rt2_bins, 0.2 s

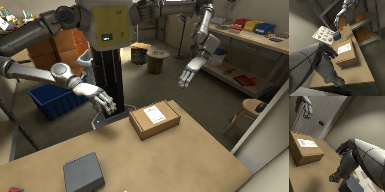R 545 -230 175, 40 24 -88, 76 46 47, 85, tips 10 0 134, 25 102 135, 6 102 135, -11 102 131. L 588 219 195, 4 -13 -99, -27 95 -14, 85, tips 10 0 134, 25 -101 135, 6 -102 135, -11 -102 132. Base. Camera 1011 -331 618, -65 43 -63, 53 85 3

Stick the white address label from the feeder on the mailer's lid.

1 128 128 128 128 128 128 45 128 128 128 128 128 128 128 128 128 128 128 128 128 128 128 128 128 128 46 128 128 128 128 128 128 128 128 128 128 128 128 128 128 128
